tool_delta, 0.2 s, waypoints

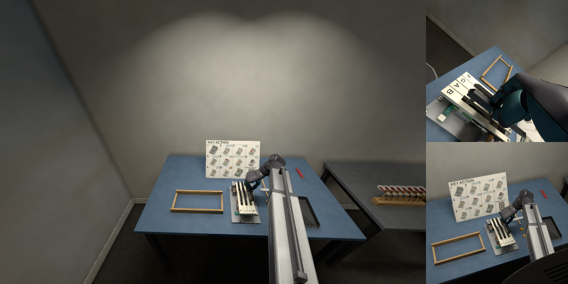R 229 707 556, -1 100 0, -100 -1 -1, 7, tips 15 36 122, 24 58 122, 6 58 123, -8 28 67, -16 30 59. Base. Camera 872, 0 56 83, 100 0 0

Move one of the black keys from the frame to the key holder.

R500509492500500500493t501512496i499495499m500494497r500500497l501500503 B500500500
